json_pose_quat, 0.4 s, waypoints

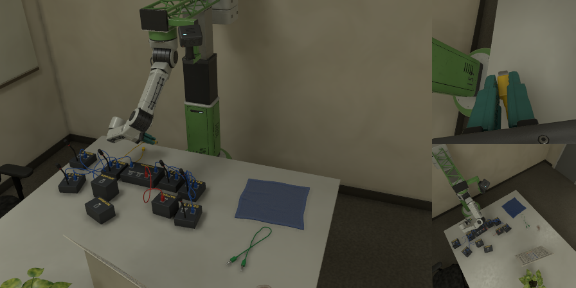R 380 -105 120, -48 64 -60, 87 26 -42, 14. Base. Camera 2133 1022 1314, -79 -33 -51, -37 93 -3
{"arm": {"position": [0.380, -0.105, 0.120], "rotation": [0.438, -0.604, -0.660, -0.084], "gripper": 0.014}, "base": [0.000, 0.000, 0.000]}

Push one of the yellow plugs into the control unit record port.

{"arm": {"position": [0.418, -0.100, 0.142], "rotation": [0.414, -0.762, -0.498, -0.001], "gripper": 0.000}}
